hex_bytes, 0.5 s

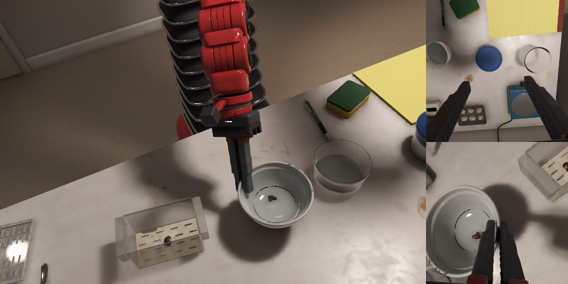R -2 540 350, 6 82 -57, -85 35 41, 6. L 429 269 493, 0 100 0, 92 0 39, 80. Camera 619, -9 76 65, 99 11 0

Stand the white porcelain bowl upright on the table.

77D8658E6800800800FFF8007FF800800800800000
